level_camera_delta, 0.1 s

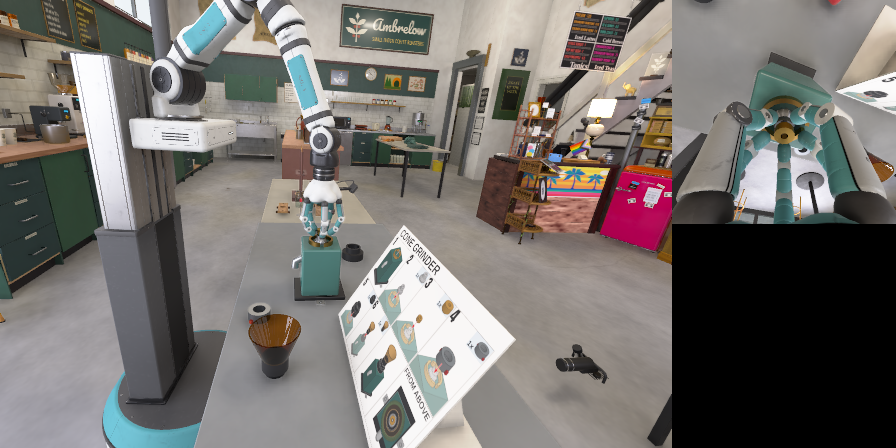R -23 321 849, 0 100 0, -44 0 -90, 36, tips 0 -26 146, 25 -8 146, 16 21 146, -15 21 147, -25 -8 146. Base. Camera 521, 2 33 94, 100 -6 0

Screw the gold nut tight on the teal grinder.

R500500500500448500501t500500500i500500500m500500500r500500500l499500500 B500500500
